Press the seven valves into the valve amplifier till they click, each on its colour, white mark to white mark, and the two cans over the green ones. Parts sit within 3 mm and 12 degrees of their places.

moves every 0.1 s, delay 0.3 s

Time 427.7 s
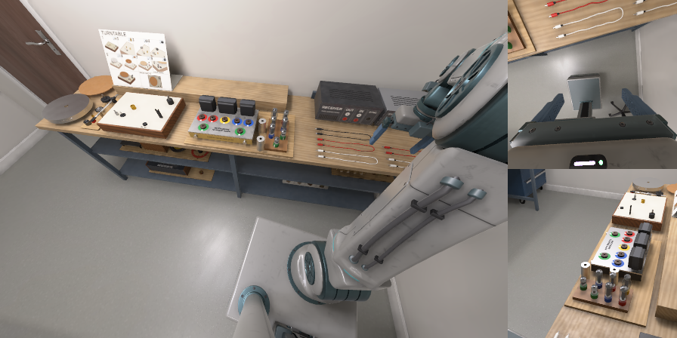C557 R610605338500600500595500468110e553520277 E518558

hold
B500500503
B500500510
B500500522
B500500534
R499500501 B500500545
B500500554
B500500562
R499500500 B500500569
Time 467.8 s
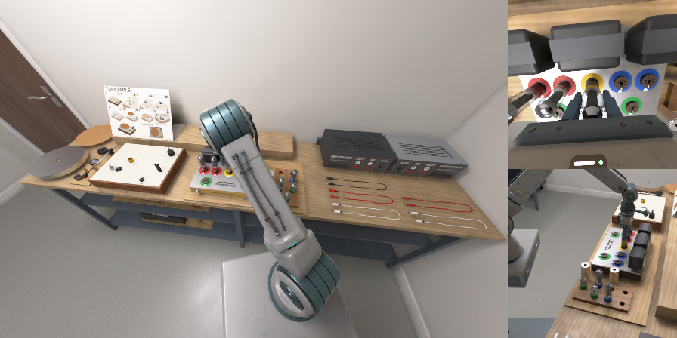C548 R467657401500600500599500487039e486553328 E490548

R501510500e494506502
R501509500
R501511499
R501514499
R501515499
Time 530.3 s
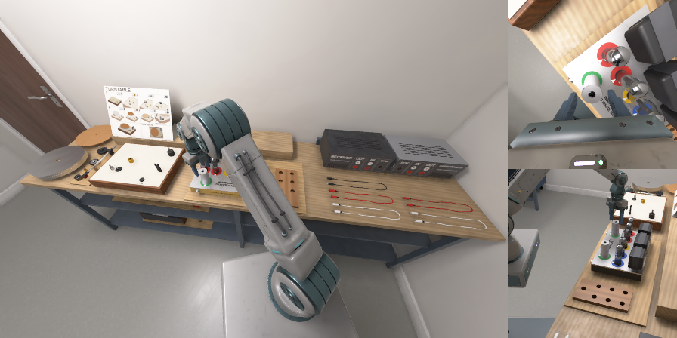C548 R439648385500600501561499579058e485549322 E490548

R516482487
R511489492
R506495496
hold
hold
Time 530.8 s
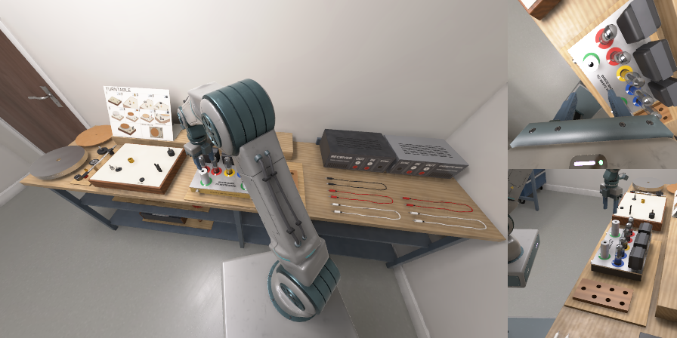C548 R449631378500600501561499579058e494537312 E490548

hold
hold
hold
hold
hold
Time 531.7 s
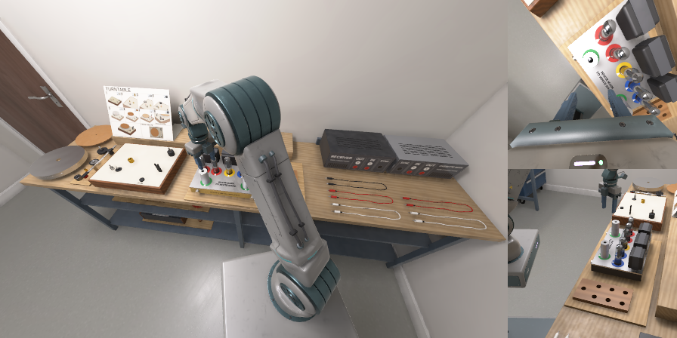C548 R451630377500600501561499579058e496535311 E490548

hold
hold
hold
hold
hold
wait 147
done
